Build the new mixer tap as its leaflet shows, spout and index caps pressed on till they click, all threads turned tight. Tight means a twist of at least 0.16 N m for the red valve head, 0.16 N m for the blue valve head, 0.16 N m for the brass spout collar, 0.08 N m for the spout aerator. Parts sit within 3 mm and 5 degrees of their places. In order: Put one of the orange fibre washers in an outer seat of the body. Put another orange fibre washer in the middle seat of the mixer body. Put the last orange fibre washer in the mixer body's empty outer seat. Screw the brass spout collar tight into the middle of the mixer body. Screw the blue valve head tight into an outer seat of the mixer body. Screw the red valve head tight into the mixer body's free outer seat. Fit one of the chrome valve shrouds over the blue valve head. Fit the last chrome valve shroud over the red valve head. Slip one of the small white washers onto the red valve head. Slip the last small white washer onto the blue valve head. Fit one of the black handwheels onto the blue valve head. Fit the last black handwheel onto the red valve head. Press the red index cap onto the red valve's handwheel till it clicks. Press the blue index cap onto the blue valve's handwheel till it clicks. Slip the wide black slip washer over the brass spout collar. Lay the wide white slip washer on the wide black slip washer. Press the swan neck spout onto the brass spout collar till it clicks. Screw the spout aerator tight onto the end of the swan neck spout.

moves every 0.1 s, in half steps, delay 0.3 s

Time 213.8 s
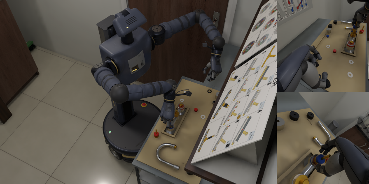C551 R525863488500600500504500400036t515521625i524572625m506572625r490540566l478540559e458784479 L583852561452587486473500596025t516481606i516425608m506457574r490460566l479461559e582819668

R499500501501396499500e401524474
R500500500501406499500
R501498499501414499500e437510493
R500500500500422500500
R500498500500430500500
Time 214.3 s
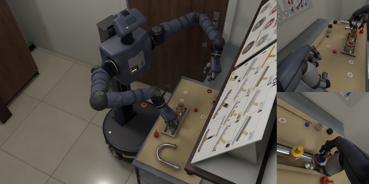C551 R525863489500600500585500447036t515521625i524572625m506572625r490540566l479539560e434788472 L583852561452587486473500596025t516481606i516425608m506457574r490460566l479461559e582819668

R501500499501434499500
R503500497501434499500e488552484
R501500499500430500500e491582476
R499500499500426500500e501596477
R499500499499422499500e517590483
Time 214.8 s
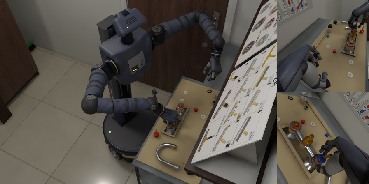C551 R526863489500600500599500511036t515521625i524572625m506572625r490540566l479539560e426794469 L583852561452587486473500596025t516481606i516425608m506457574r490460566l479461559e582819668

R500502500499410499500
R499502501500398500500t500506500i500495500m500495500
R501500501500392500500
R501498501500392500500t500506500i500495500m500495500
R500500500497392500500t500505500i500495500m500495500e603504519
